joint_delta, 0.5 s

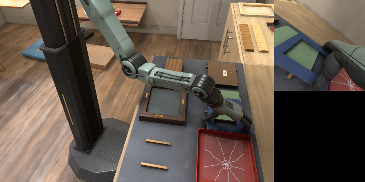R joints 17 33 73 20 -73 -28, 762 -121 27, 1 6 -100, 98 20 2, 115, tips 20 -37 134, 27 138 142, 5 134 146, -16 134 141. Torso joints 714. Base. Camera 691 -870 831, -31 68 -67, 92 38 -4

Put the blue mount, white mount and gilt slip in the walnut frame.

R500500498500501500500t500537515i499472508m500487501r500492503 B500500500
